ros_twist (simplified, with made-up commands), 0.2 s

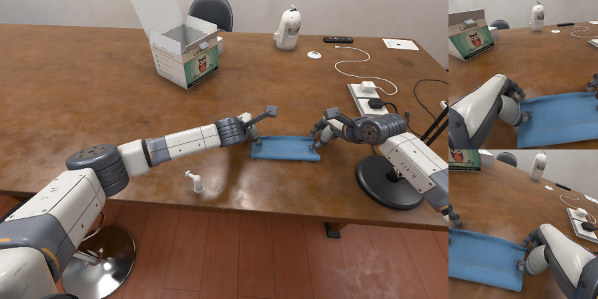R 556 -236 18, 5 33 -94, 99 -12 1, 17, tips 15 24 124, 15 69 125, 6 44 73, -10 40 66, -21 39 59. L 557 -63 18, 14 -51 -85, -97 -24 -1, 20, tips 15 -23 124, 15 -71 126, 6 -44 74, -10 -40 66, -22 -39 59. Camera 115 6 514, 61 5 -79, 8 -100 0

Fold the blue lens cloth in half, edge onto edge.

right_twist: {linear: {x: 0.060, y: 0.002, z: 0.007}, angular: {x: 0.02, y: -0.26, z: 0.00}}
right_gripper: {position: 0.015}
right_thumb: {thumb_x: 0.000, thumb_y: 0.008, thumb_z: 0.003}
right_index: {index_x: 0.000, index_y: -0.009, index_z: -0.002}
right_middle: {middle_x: 0.000, middle_y: 0.000, middle_z: 0.000}
right_ring: {ring_x: 0.000, ring_y: 0.000, ring_z: 0.000}
right_little: {little_x: 0.000, little_y: 0.000, little_z: 0.000}
left_twist: {linear: {x: 0.055, y: 0.001, z: 0.002}, angular: {x: 0.03, y: -0.27, z: 0.00}}
left_gripper: {position: 0.015}
left_thumb: {thumb_x: 0.003, thumb_y: -0.004, thumb_z: 0.000}
left_index: {index_x: 0.001, index_y: 0.009, index_z: 0.000}
left_middle: {middle_x: 0.000, middle_y: 0.000, middle_z: 0.000}
left_ring: {ring_x: 0.000, ring_y: 0.000, ring_z: 0.000}
left_little: {little_x: 0.000, little_y: 0.000, little_z: 0.000}
